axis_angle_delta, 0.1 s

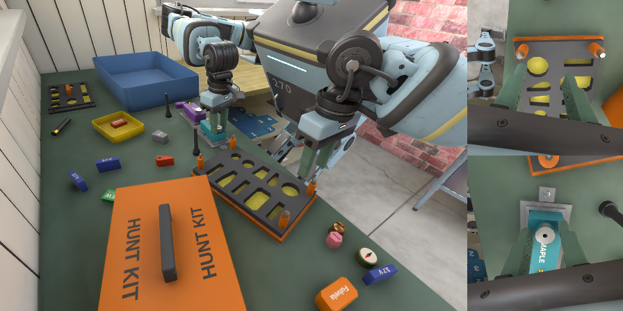R 412 -8 60, 0 0 -100, 95 30 0, 33. L 385 320 136, -1 1 -100, 100 0 -1, 45. Base. Camera 725 497 419, -47 -63 -62, -83 56 7

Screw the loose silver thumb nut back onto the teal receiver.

right position: 0.0 0.0 0.0; rotation: 0.00 0.00 1.00 23.5
left position: 0.0 0.0 0.0
base: 0.0 0.0 0.0
